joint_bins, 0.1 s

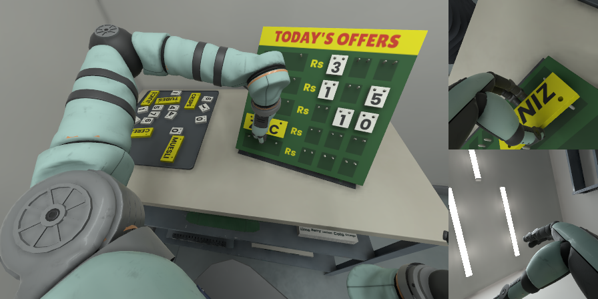R joints 10 11 -36 131 -134 -68 -128, 289 -112 315, 15 44 89, 5 -90 44, 81, tips 13 -10 103, 18 89 104, 3 90 105. L joints 101 73 -88 118 -119 89 53, 502 234 125, 75 16 -65, 63 14 76, 43, tips 12 -12 104, 18 -67 105, 3 -68 105. Torso joints 214. Base. Head 39 42. Camera 140 54 483, 46 47 -75, 62 -78 -10

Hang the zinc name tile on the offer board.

128 128 128 128 128 128 128 255 128 128 128 128 128 128 128 128 128 128 126 127 126 127 129 129 89 128 128 128 128 128 128 128 128 128 128 128 128 128 128 128
